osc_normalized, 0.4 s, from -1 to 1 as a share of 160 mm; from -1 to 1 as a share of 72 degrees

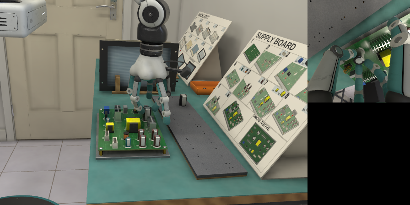R 491 -158 60, -1 0 -100, -99 -10 1, 25, tips 0 -21 146, 90 -29 145, 12 17 146, -12 16 146, -89 -29 145. Base. Camera 366 -926 376, 17 92 -36, 99 -16 7

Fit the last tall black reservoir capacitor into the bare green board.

[0.189, 0.204, 0.135, -0.004, -0.005, 0.253, 0.62, 0.000, -0.014, 0.007, 0.105, -0.034, -0.066, 0.009, 0.007, 0.006, -0.012, 0.010, -0.001, -0.111, -0.034, -0.071, 0.000, 0.000, 0.000]
